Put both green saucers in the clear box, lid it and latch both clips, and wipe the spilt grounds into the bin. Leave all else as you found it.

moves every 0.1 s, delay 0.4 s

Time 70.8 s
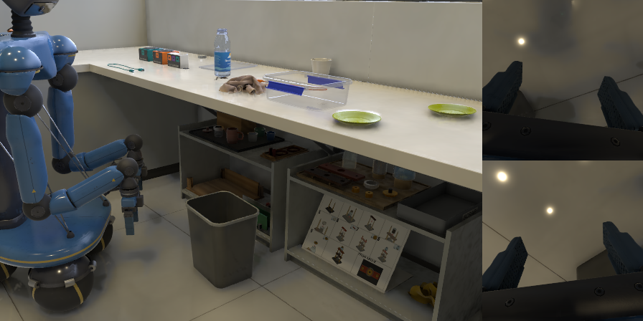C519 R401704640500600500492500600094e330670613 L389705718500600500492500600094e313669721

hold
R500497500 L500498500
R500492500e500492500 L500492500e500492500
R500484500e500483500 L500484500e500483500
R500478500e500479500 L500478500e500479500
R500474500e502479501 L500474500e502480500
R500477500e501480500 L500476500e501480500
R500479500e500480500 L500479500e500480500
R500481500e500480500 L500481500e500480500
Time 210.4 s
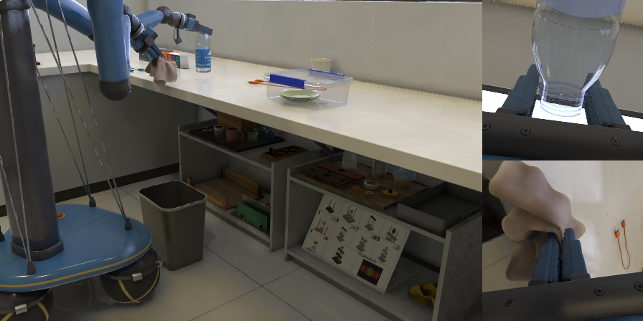C519 R423561718552574542558433547008e398572635 L463542815579534551446500584055e360533730

hold
hold
hold
hold
hold
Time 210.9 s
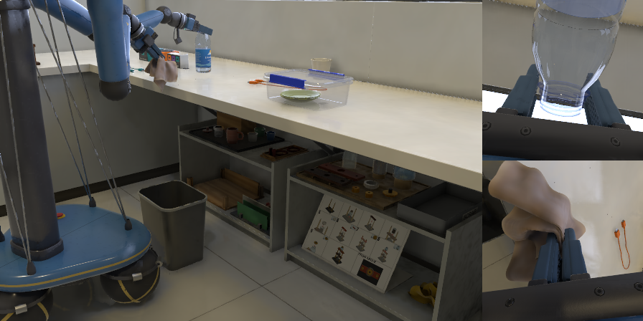C519 R423561718552574542558433547008e398572635 L463542815579534551446500584055e360533730

hold
R506496507
R513491515
R521486524
R528484532
R530486536500500501500
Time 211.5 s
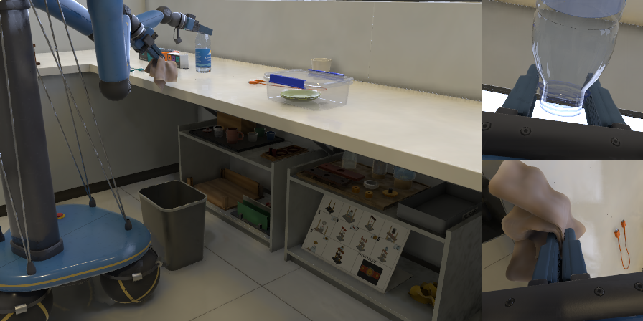C519 R423561718552574542558433547008e398572636 L462542815579534551446500584055e360533730

R531490538499500502500
R531495539498500503500
R530500540497500504500
R529503541496500505500
R529504540496500506500
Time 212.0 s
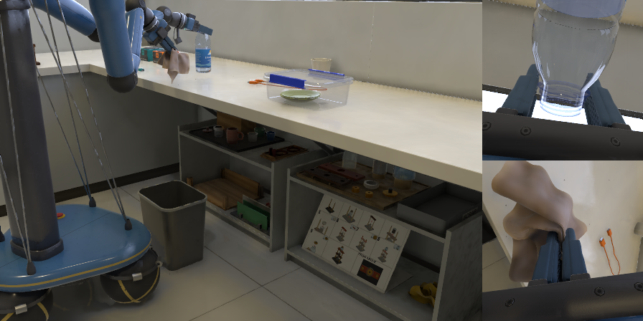C519 R437554734551576541559435547008e403566657 L462542815579534551446500584055e360533730

R528505538496499505500
R524506534496499505500
R513504520
R504501506500500501500
hold
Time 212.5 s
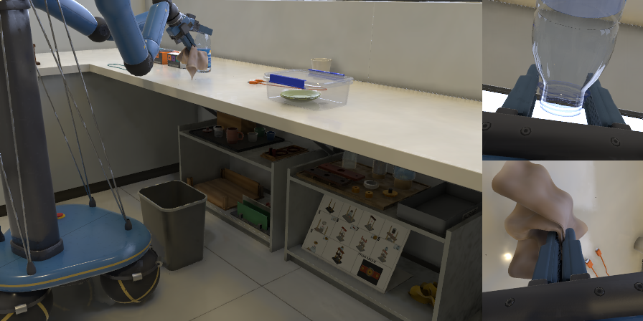C519 R456555759543584534565445553008e414553676 L462542815579534551446500584055e360533730

hold
R502512504499500502500
R504523507498500503500
R503529505498499503500
R499531501498499502500
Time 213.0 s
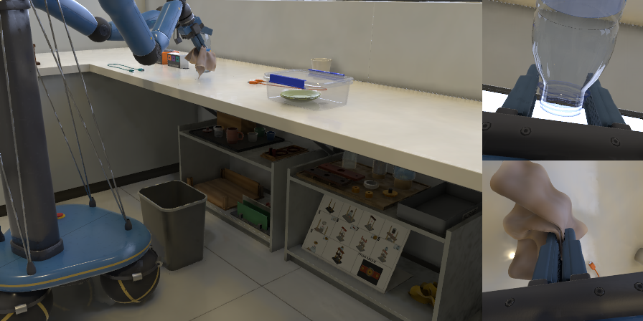C519 R460556764541585533566448554008e416549680 L462542815579534551446500584055e360533730

R498532498498499502500
R498533497498499502500
R498532498499500502500
R497531498499500502500
R494521495499499502500
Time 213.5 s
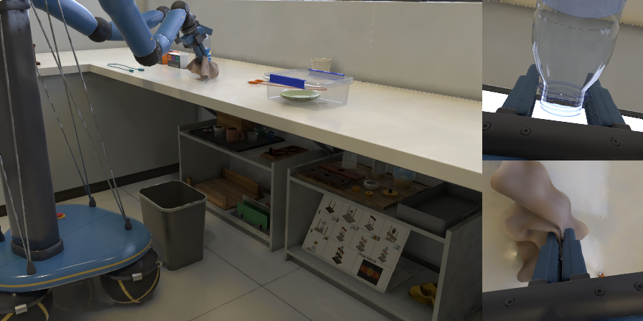C519 R460570766537588530568452556008e417551678 L463542815579534551446500584055e360533730

R491511492
R488508489
R486507487498499501500
R486507487
R486508487497499502500
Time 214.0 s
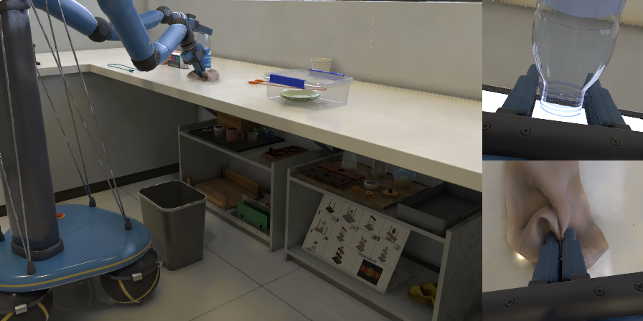C519 R459584765535589530568454557008e415555673 L462542815579534551446500584055e360533730

R486508487
R486507487
R486507486498499502500
R486508486498498502500
R486508486
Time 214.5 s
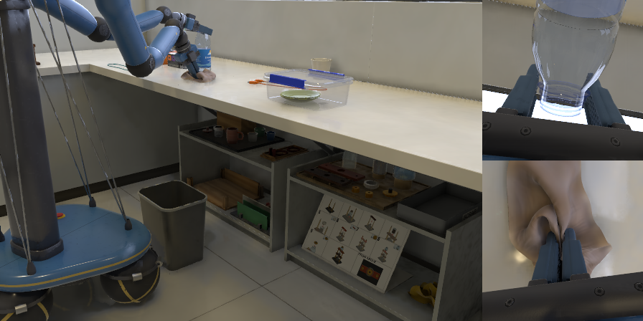C519 R452584759535589531567454558008e411559668 L462542815579534551446500584055e360533730

R486508486497498502500
R486508486
R486508486497498502500
R487508486
R487508486497498501500
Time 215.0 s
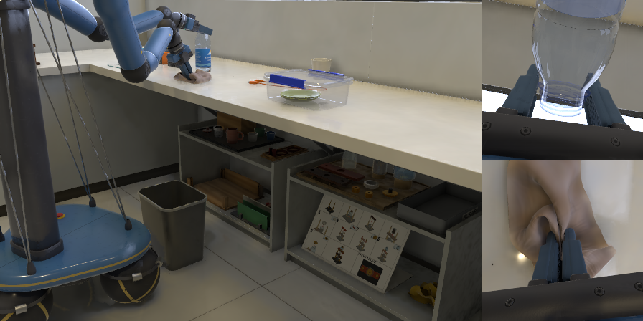C519 R445584753534588532566453559008e408563662 L462541815579534551446500584055e360533730

R487508486497498501500
R487508486
R487508486497499502500
R487508485
R488508485
